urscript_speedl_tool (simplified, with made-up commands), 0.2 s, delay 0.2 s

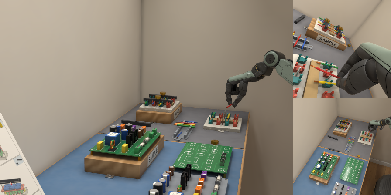R 391 377 1693, -15 98 9, -76 -17 63, 0, tips 19 47 148, 22 66 149, 8 53 76, -14 51 68. Base. Camera 1320, 0 21 98, 100 -2 0

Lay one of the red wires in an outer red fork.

speedl(in_tool([-0.076, -0.030, 0.062, 0.00, 0.09, -0.49]), a=5)
rq_move(254)
set_thumb([0.000, 0.000, 0.000])
set_index([0.000, 0.000, 0.000])
set_middle([0.000, 0.000, 0.000])
set_ring([0.000, 0.000, 0.000])
set_base([0.000, 0.000, 0.00])
